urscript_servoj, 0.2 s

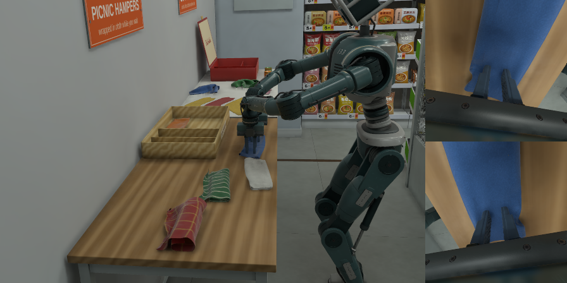R joints 71 20 -91 84 73 -80 -24, 469 -52 14, 0 1 -100, 100 0 0, 20. L joints 71 25 -90 85 73 -80 -28, 481 94 14, 0 0 -100, -100 0 0, 20. Torso joints 418. Base. Camera 361 1897 706, 15 -93 -34, -99 -14 -4
servoj([1.2413, 0.3485, -1.5927, 1.4737, 1.2759, -1.4010, -0.4190]) # right
rq_move(210) # right
servoj([1.2389, 0.4430, -1.5776, 1.4902, 1.2803, -1.3992, -0.4952]) # left
rq_move(208) # left
set_torso([0.418])
set_base([0.000, 0.000, 0.0000])

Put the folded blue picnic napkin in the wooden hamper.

servoj([1.2339, 0.3664, -1.5971, 1.5282, 1.2656, -1.4069, -0.3813]) # right
servoj([1.2302, 0.4676, -1.5821, 1.5552, 1.2676, -1.4045, -0.4548]) # left
set_base([0.000, 0.000, -0.0001])
